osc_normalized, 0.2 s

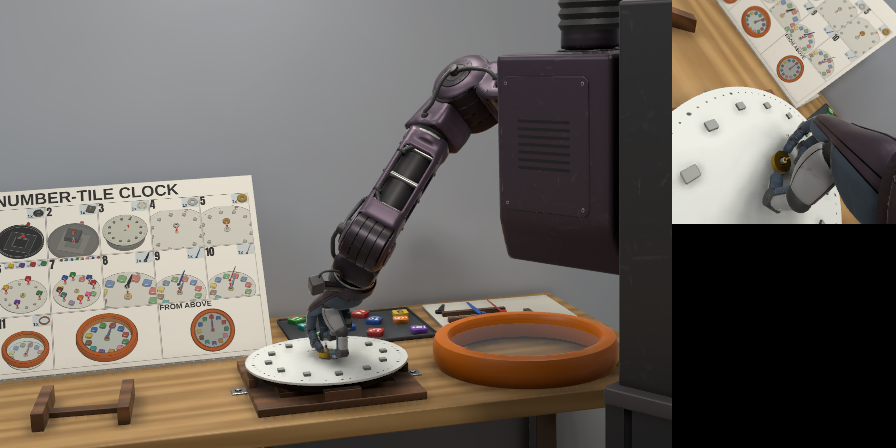R 501 -5 820, -1 0 -100, 98 -19 0, 17, tips 15 19 91, 15 59 92, 5 37 58, -9 34 51, -19 34 45. Base. Camera -662 994 1276, 74 -65 -17, -67 -74 -4

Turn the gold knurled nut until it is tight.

[0.004, 0.003, 0.001, 0.011, 0.000, 0.646, 0.59, 0.000, 0.000, 0.000, 0.000, 0.000, 0.000, 0.000, -0.002, 0.020, 0.001, -0.006, 0.004, 0.005, -0.001, 0.015, 0.000, 0.000, 0.000]
